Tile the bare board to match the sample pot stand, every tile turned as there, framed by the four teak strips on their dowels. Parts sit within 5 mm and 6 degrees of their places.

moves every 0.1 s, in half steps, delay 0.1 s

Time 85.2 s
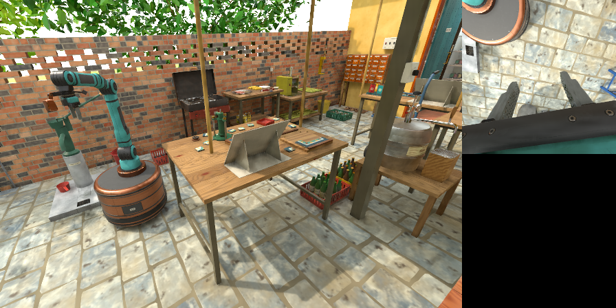C527 R259588567500600501583500444068

B512509496
B509507497
B506505498
hold
B502500500
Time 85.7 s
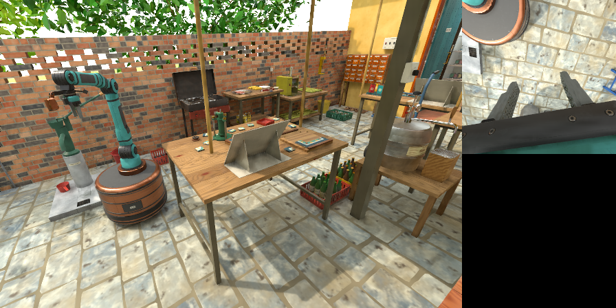C527 R257588572500600501582500443068

B505498499
B509496497
B513494496
B517492496
B521491494
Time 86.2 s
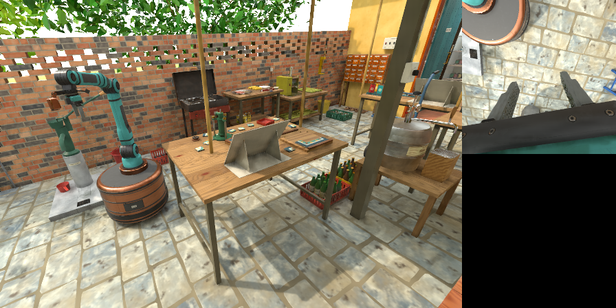C527 R260588575500600501582500442068

B526489493
B530487492
B533485491
B537483490
B540482489
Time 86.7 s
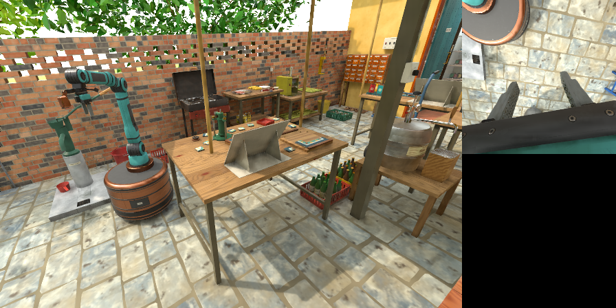C527 R268588585500600501580500440068

B544481487
B547479486
B551477486
B553476486
B556475485
